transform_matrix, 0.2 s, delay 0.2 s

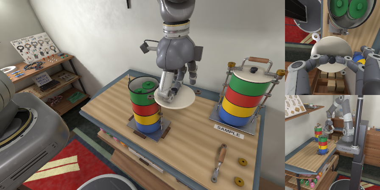R 431 -262 310, 1 0 -100, 100 6 1, 16, tips 0 -22 157, 30 95 176, 0 17 160, -30 94 176. Base. Camera 115 -411 582, 58 52 -62, 60 -79 -11
matrix: -0.058 0.998 0.010 0.431 0.998 0.058 -0.004 -0.262 -0.005 0.010 -1.000 0.310; gripper: 0.016; thumb: 0.000 -0.022 0.157; index: 0.030 0.095 0.176; middle: 0.000 0.017 0.160; ring: -0.030 0.094 0.176
base: 0.000 0.000 0.000

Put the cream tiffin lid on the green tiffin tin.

matrix: 0.326 0.945 -0.004 0.446 0.945 -0.326 0.004 -0.168 0.003 -0.005 -1.000 0.345; gripper: 0.001; thumb: 0.000 -0.014 0.154; middle: 0.000 0.003 0.154; ring: -0.030 0.094 0.177
